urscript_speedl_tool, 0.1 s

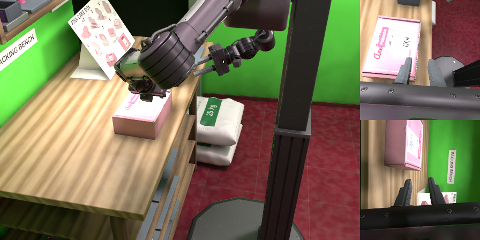R 45 725 1371, -93 31 -18, -31 -95 -6, 30. L -93 699 1150, 17 71 69, 97 0 -24, 30. Base. Camera 1710, -1 57 82, 100 2 0

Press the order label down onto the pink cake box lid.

speedl(in_tool([-0.005, -0.001, 0.002, 0.00, 0.00, 0.00]), a=5) # right
rq_move(185) # right
speedl(in_tool([0.000, 0.000, 0.000, 0.00, 0.00, 0.00]), a=5) # left
rq_move(185) # left
set_base([0.000, 0.000, 0.00])
